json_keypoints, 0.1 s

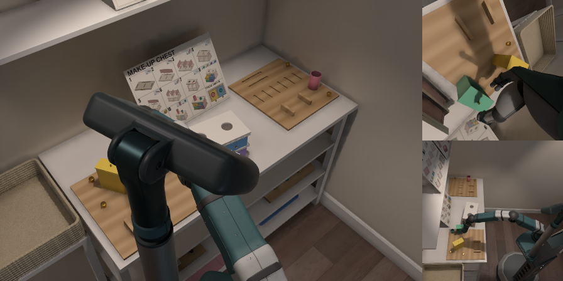R 467 607 945, 73 9 -68, -63 45 -63, 66, tips 15 6 124, 21 87 125, 4 88 125. Base. Camera -277 -28 1980, 61 32 -73, 47 -88 0
{"arm": {"points": [379.1, 596.7, 1026.3, 494.2, 587.4, 972.3, 439.9, 626.5, 918.3], "thumb": [15.0, 6.3, 124.1], "index": [21.5, 86.9, 125.2], "middle": [3.9, 87.6, 125.3]}, "base": [0.0, 0.0, 0.000]}

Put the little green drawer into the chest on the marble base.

{"arm": {"points": [384.4, 595.1, 1023.8, 499.6, 586.6, 970.1, 445.4, 624.6, 916.0], "thumb": [14.8, 6.5, 123.9], "index": [21.5, 86.5, 125.3], "middle": [3.9, 87.4, 125.3]}, "base": [-0.1, 0.0, 0.000]}
